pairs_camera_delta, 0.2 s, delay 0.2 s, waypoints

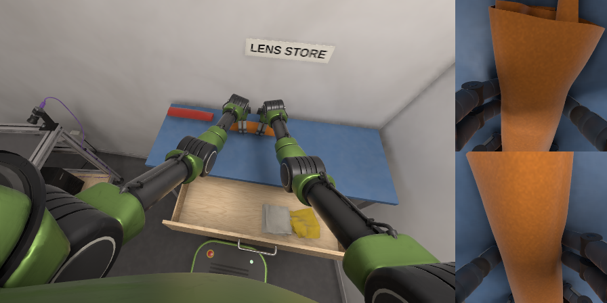R 169 -126 1019, -15 48 86, -21 84 -50, 56, tips 0 -37 146, 12 36 146, -12 37 147. L 88 -137 1026, 15 53 83, 14 -85 51, 52, tips 0 34 145, 12 -35 146, -12 -35 146. Base. Camera 1670, 0 -51 -86

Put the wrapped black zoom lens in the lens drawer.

R: position x=+0 y=-1 z=+1 grip=-9 thumb thumb_x=+0 thumb_y=+6 thumb_z=-1 index index_x=+0 index_y=-4 index_z=+0 middle middle_x=+0 middle_y=-5 middle_z=-1 | L: position x=+0 y=-2 z=+1 rotation rx=-0.1 ry=+0.8 rz=-0.5 grip=-17 thumb thumb_x=+0 thumb_y=-10 thumb_z=-2 index index_x=+0 index_y=+8 index_z=-1 middle middle_x=+0 middle_y=+6 middle_z=+0 | base forward=+0 left=+0 turn_left=+0.0
